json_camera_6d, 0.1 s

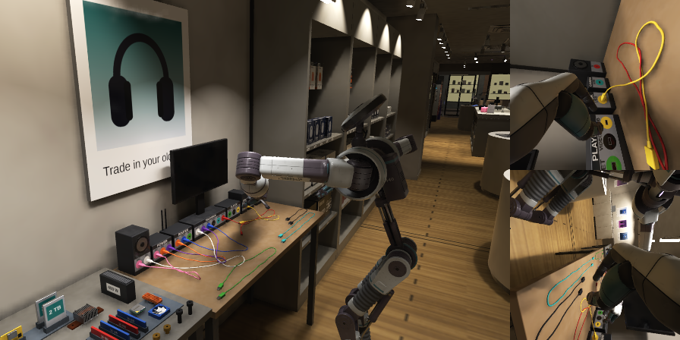R 415 162 2290, -75 66 8, 0 12 -99, 16, tips 21 33 153, 23 84 155, 9 54 92. L -58 213 2227, -67 54 51, -36 37 -86, 16, tips 21 -32 153, 23 -83 155, 9 -55 93. Base. Camera 835, 1 -97 -24
{"right": {"position": [0.415, 0.162, 2.290], "rotation": [0.660, 0.745, 0.093, 0.001, 0.124, -0.992], "gripper": 0.016, "thumb": [0.021, 0.033, 0.153], "index": [0.023, 0.084, 0.155], "middle": [0.009, 0.054, 0.092]}, "left": {"position": [-0.058, 0.213, 2.227], "rotation": [0.649, 0.759, 0.049, -0.364, 0.367, -0.856], "gripper": 0.016, "thumb": [0.021, -0.032, 0.153], "index": [0.023, -0.083, 0.155], "middle": [0.009, -0.055, 0.093]}, "base": [0.000, 0.000, 0.000]}

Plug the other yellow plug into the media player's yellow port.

{"right": {"position": [0.416, 0.162, 2.291], "rotation": [0.660, 0.745, 0.093, 0.000, 0.124, -0.992], "gripper": 0.016, "thumb": [0.021, 0.032, 0.153], "index": [0.023, 0.084, 0.155], "middle": [0.009, 0.054, 0.093]}, "left": {"position": [-0.055, 0.210, 2.211], "rotation": [0.682, 0.716, 0.150, -0.187, 0.369, -0.910], "gripper": 0.016, "thumb": [0.021, -0.033, 0.153], "index": [0.022, -0.083, 0.154], "middle": [0.009, -0.055, 0.093]}, "base": [0.000, 0.000, 0.000]}
